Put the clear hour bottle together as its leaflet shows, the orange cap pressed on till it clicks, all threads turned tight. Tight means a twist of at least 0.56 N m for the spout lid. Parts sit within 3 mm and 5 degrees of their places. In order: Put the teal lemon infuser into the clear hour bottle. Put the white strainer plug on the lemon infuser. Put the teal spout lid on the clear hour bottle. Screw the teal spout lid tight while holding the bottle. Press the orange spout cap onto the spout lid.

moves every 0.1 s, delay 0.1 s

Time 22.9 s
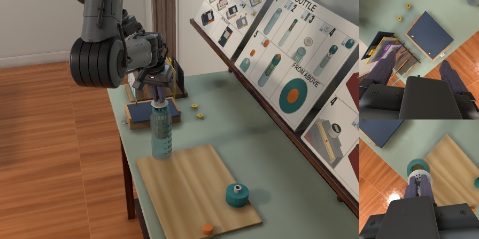C533 R481669541509596527596500471011e457590441 L457659607536593504437527428094e370569646

R501510505501498500500
hold
R500500500500500500500
hold
hold
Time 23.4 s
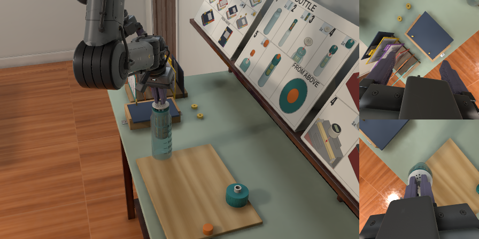C533 R481671542508596528596500472011e457591443 L457659606536593504437527427094e370569646

R500503501
R501507502501500499515
R501509502
R500508500
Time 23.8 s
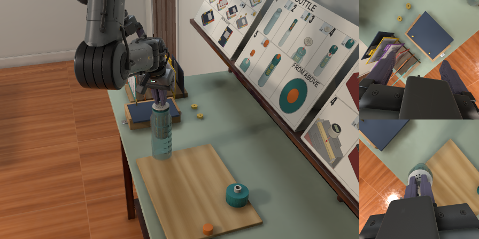C533 R481674543509595529596499472013e458592444 L457659606536593504437527427094e370569646

R500504500
R500502500
hold
hold
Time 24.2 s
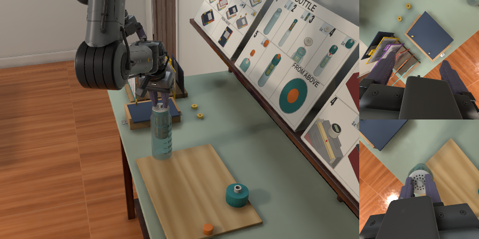C533 R481675543509595529596499472026e458592444 L457659606536593504437527427094e370569646

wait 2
R501489499
R504481496499499500540
R516484484497491498540
R528493472495481496540e516491486
